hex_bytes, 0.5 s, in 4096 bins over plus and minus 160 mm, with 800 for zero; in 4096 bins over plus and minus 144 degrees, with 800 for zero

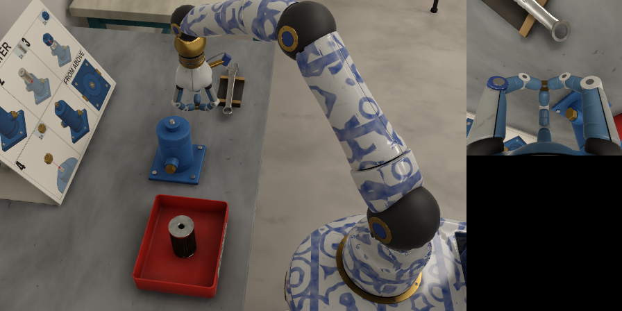R -94 810 852, 2 100 2, 1 2 -100, 12, tips 0 -13 132, 12 7 132, -12 7 132. Base. Camera 861, 0 76 65, 100 0 0

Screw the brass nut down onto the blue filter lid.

7EB87A2B87FC8047F2FFF800800800800800800800800800800800800
